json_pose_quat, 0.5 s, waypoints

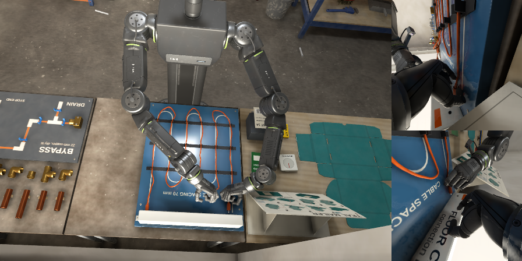R 687 107 85, 71 0 -71, 0 100 0, 14, tips 14 21 91, 14 58 92, 6 37 62, -8 33 55, -18 33 50. L 670 211 22, 68 -19 -71, 26 97 0, 12, tips 14 -22 90, 14 -58 91, 5 -37 62, -8 -34 55, -18 -33 50. Base. Camera 914 -16 1137, -46 6 -89, -4 100 9
{"right": {"position": [0.687, 0.107, 0.085], "rotation": [0.383, -0.001, 0.924, -0.002], "gripper": 0.014, "thumb": [0.014, 0.021, 0.091], "index": [0.014, 0.058, 0.092], "middle": [0.006, 0.037, 0.062], "ring": [-0.008, 0.033, 0.055], "little": [-0.018, 0.033, 0.050]}, "left": {"position": [0.670, 0.211, 0.022], "rotation": [0.380, 0.120, 0.916, -0.052], "gripper": 0.012, "thumb": [0.014, -0.022, 0.090], "index": [0.014, -0.058, 0.091], "middle": [0.005, -0.037, 0.062], "ring": [-0.008, -0.034, 0.055], "little": [-0.018, -0.033, 0.050]}, "base": [0.000, 0.000, 0.000]}

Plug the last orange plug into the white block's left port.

{"right": {"index": [0.014, 0.058, 0.091], "middle": [0.005, 0.037, 0.061], "ring": [-0.009, 0.034, 0.055], "little": [-0.017, 0.032, 0.050]}, "left": {"rotation": [0.379, 0.135, 0.914, -0.058], "gripper": 0.009, "thumb": [0.015, -0.025, 0.090], "index": [0.015, -0.053, 0.091]}}
